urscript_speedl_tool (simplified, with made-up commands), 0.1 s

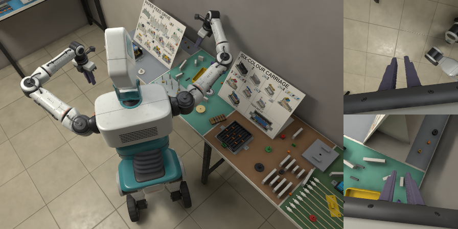R 100 1205 1371, -30 93 21, 56 0 83, 23. L -544 1213 1092, 1 100 0, 87 0 -50, 19. Base. Camera 2150, -5 82 57, 100 6 0

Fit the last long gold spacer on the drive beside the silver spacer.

right: speedl(in_tool([0.030, 0.021, 0.014, -0.25, 0.32, 0.61]), a=5)
right: rq_move(209)
left: speedl(in_tool([0.000, 0.000, 0.000, 0.00, 0.00, 0.00]), a=5)
left: rq_move(217)
set_base([0.000, 0.000, 0.00])
